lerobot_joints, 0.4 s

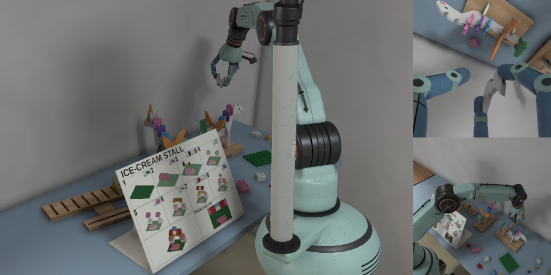R joints 34 37 60 12 64 -122, 567 -348 327, 24 -2 -97, 10 99 0, 40, tips 0 -25 145, 27 14 146, -26 13 146. Torso joints 284. Base. Camera -544 1040 900, 59 -69 -42, -74 -67 6
{"j1.pos": 34.5, "j2.pos": 37.4, "j3.pos": 60.3, "j4.pos": 12.0, "j5.pos": 64.1, "j6.pos": -122.0, "grip.pos": 28, "thumb_x.pos": 0.0, "thumb_y.pos": -24.8, "thumb_z.pos": 145.4, "index_x.pos": 26.9, "index_y.pos": 13.6, "index_z.pos": 146.3, "middle_x.pos": -26.2, "middle_y.pos": 12.9, "middle_z.pos": 146.1, "t1.pos": 284.5, "forward.pos": 0.0, "left.pos": 0.0, "turn_left.pos": 0.0}

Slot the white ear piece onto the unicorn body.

{"j1.pos": 40.1, "j2.pos": 48.3, "j3.pos": 47.8, "j4.pos": 13.4, "j5.pos": 66.6, "j6.pos": -128.1, "grip.pos": 18, "thumb_x.pos": 0.0, "thumb_y.pos": -24.5, "thumb_z.pos": 145.3, "index_x.pos": 20.6, "index_y.pos": 12.2, "index_z.pos": 144.7, "middle_x.pos": -20.3, "middle_y.pos": 11.8, "middle_z.pos": 144.7, "t1.pos": 284.4, "forward.pos": 0.0, "left.pos": 0.1, "turn_left.pos": 0.0}
